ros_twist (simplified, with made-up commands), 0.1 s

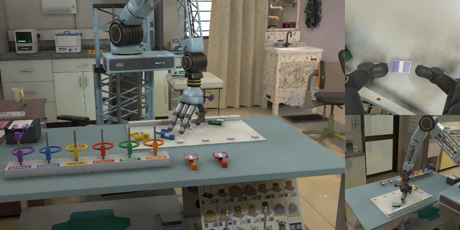R 549 197 21, 2 -3 -100, 56 -83 4, 48, tips 0 -38 158, 30 115 165, 0 34 160, -30 116 164. Base. Camera 2092 -330 524, -93 26 -27, 27 96 -1

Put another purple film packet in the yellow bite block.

twist: {linear: {x: -0.006, y: 0.000, z: 0.055}, angular: {x: 0.02, y: -0.01, z: 0.94}}
gripper: {position: 0.047}
thumb: {thumb_x: 0.000, thumb_y: 0.000, thumb_z: 0.000}
index: {index_x: 0.000, index_y: 0.000, index_z: 0.000}
middle: {middle_x: 0.000, middle_y: 0.000, middle_z: 0.000}
ring: {ring_x: 0.000, ring_y: 0.000, ring_z: 0.000}
cmd_vel: {linear: {x: 0.000, y: 0.000}, angular: {z: 0.00}}
